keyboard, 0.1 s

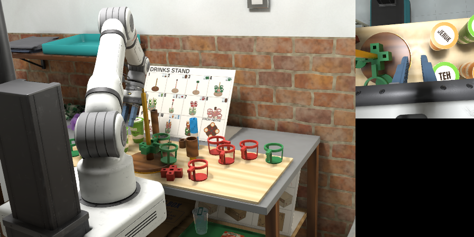R -232 567 1656, -25 86 -44, -87 0 50, 23. Camera 714, -3 32 95, 100 8 0

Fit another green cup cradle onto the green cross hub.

> a28 r3 w2
